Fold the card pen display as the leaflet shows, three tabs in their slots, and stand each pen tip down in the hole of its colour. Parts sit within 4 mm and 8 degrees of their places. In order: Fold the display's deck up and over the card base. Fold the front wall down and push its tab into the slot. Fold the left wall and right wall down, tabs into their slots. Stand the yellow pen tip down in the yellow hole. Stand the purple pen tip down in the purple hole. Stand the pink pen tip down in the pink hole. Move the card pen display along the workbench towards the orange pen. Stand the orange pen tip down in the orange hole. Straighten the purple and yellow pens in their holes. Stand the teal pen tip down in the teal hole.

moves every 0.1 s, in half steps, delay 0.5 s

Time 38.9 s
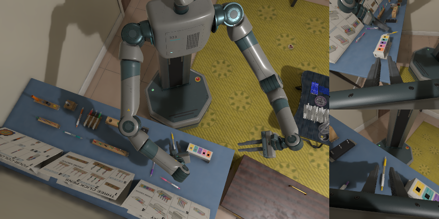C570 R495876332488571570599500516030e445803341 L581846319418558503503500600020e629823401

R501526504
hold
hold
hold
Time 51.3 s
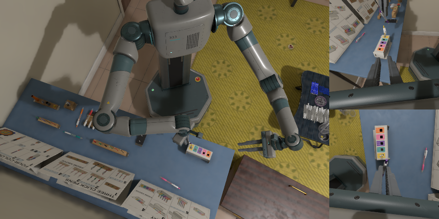C570 R514845328513598487434499425009e424776338 L581846319418558503503500600020e629823401

R550502493459584491500e633510491
R542512489457584497500e649480493
R534524480458582503500e658456500
R524534473463572506500e641458507
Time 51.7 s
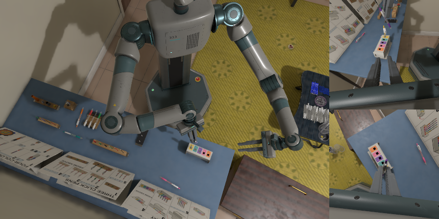C570 R525842328512590459405499470009e435781336 L581846319418558503503500600020e629823401

R513540468471558507500e605470512
R504534472481538503500e559484510
R498522483489520501500e518492503
Re496498499
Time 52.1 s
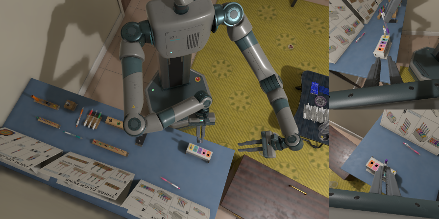C570 R532844326492580440401499512009e462780335 L581846319418558503503500600020e629823401

hold
hold
hold
R502514501e488498497
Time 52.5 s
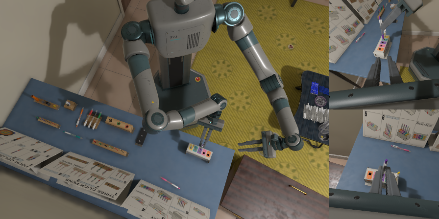C570 R533850321473571435408500538009e478776338 L581846319418558503503500600020e628823401

R501526498e488496497
R501538496e494494498
R501546498502500499500e494500498
R502558501
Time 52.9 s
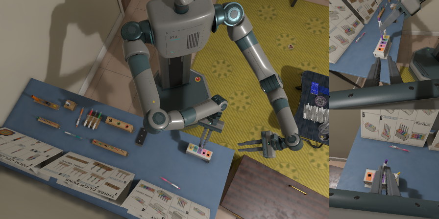C570 R533850321472570434408500539009e479776338 L581846319418558503503500600020e629823401

R501568502
R501566502500500500500
R501554502
R501534502
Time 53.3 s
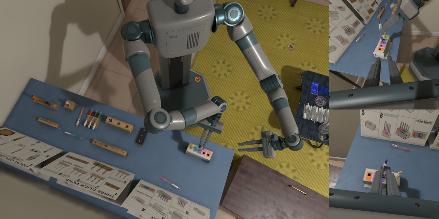C570 R533855320472570435408500539009e480776338 L581846319418558503503500600020e629823401

hold
hold
hold
hold
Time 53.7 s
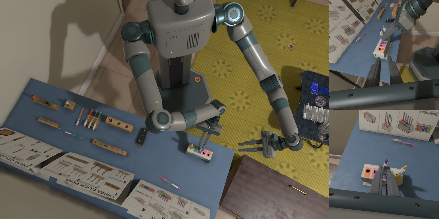C570 R533866320473571435408500539009e481782339 L581846319418558503503500600020e629823401

R502502501500500500500
hold
hold
hold
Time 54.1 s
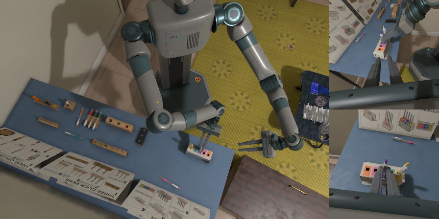C570 R533867320472571435408500539009e482783339 L581846319418558503503500600020e629823401

R501502502500500500510
R501502502500500500504
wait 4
R504494507
R511478522
R515454535502496499500
R513424537509486496500
R507414529514480495500
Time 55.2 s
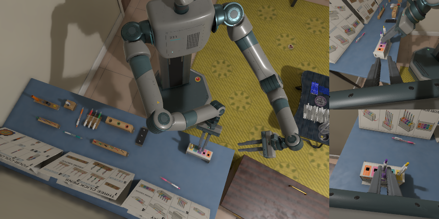C570 R533868320472571435408500539013e482783339 L581846319418558503503500600020e629823401

R502436517511482497500
R501468511507490498500
hold
hold
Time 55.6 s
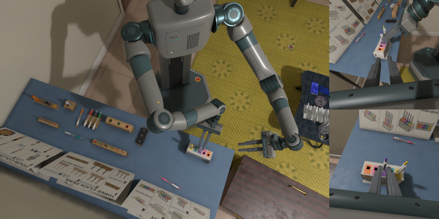C570 R534863324474571435407500538013e482780339 L581846319418558503503500600020e629823401

hold
R482484481517476498521
R465468461535452495500e337432474
R443468437549434495500
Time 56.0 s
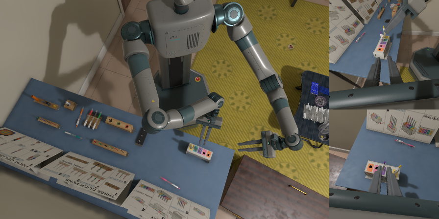C570 R534853327481576437404500529013e477773337 L581846319418558503503500600020e629823401

R433484428552428498500e283428497
R434502424549430501500e319452509
R436512424546434504500e357472515
R438522425542438507500e399492514
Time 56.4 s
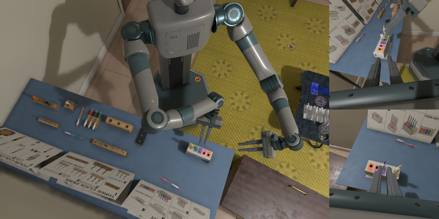C570 R533852325485579440403499523033e468769335 L581846319418558503503500600020e629823401

R432532423541440511500e431516510
R428538420538440514500e464530505 Le490494491
R425548417536440518500
R422556412535438522500
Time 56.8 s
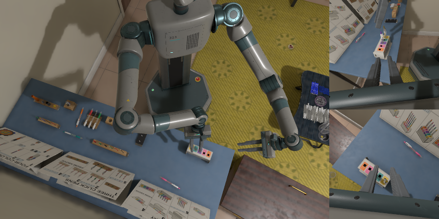C570 R522850313504593464401498483034e440759334 L581846319418558503503500600020e629823401

R422564414532440525500
R426568422528444526500
R432572430522450527500
R445568443516458523500
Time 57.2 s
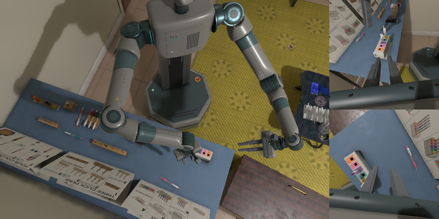C570 R511855300505599488413499450034e434762335 L581846319418558503503500600020e629823401

R457562459511468520500
R473542478505480514500
R488524492
hold
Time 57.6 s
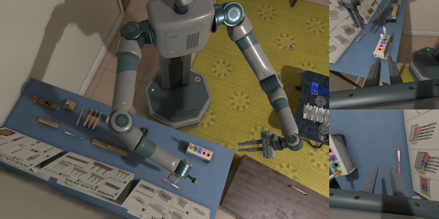C570 R498866285492599507434501425034e447772334 L581846319418558503503500600020e629823401

hold
R501500502
R501500502
R502508501500500500496
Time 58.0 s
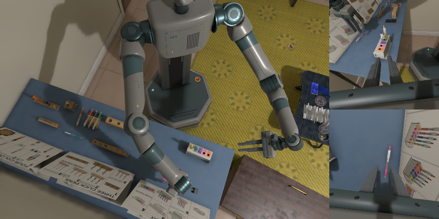C570 R491875278482598512448501415034e458780335 L581846319418558503503500600020e629823401

R501524498
R501544498
R501556496
R501558498
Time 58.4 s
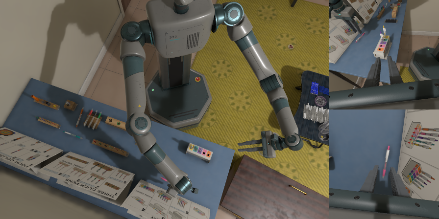C570 R491876277480597511449500414034e459780335 L581846319418558503503500600020e629823401

R499550502
R499536504
hold
R501508504
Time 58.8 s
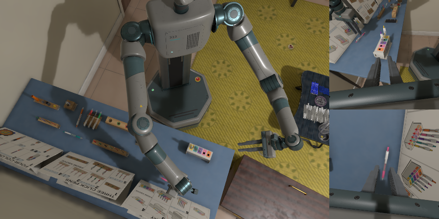C570 R491880276481597512449500414030e463785336 L581846319418558503503500600020e629823401

hold
hold
hold
R501502504500500500470
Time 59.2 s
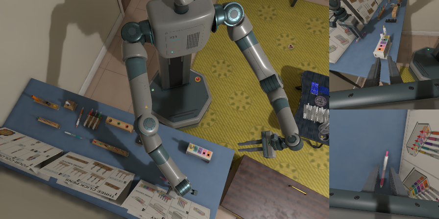C570 R491888276480597512449500414030e467791338 L581846319418558503503500600020e629823401

hold
hold
hold
R501488504
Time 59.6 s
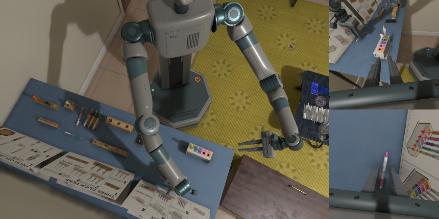C570 R491888276480597512449500414030e467791338 L581846319418558503503500600020e629823401

R505464504498502499500
R515426504497506497500
R529388508494510492500
R542362514490516485500
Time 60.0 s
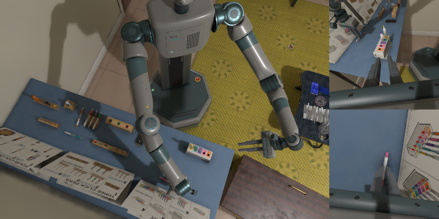C570 R491888276481597512449500414009e468791338 L581846319418558503503500600020e629823401

R554350521485522477500
R564350530481530472500
R576356541474538466500e389400505 Le491500489
R581370551466546464500
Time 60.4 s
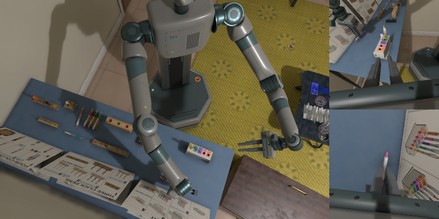C570 R492882276481598511448499415009e461783336 L581846318418558503503500600020e629823401

R582390558461550462500
R581410561456552463500
R576432562456552465500e440468515
R572450563453550468500e469486508
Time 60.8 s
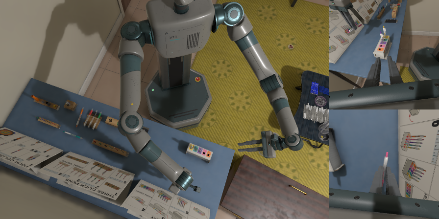C570 R501858279494600502437498423009e444765334 L581846319418558503503500600020e629823401

R566464562451550474500e500502500
R562476561446550477500e538518492
R560484562443554480500e575532485
R559496564438556485500
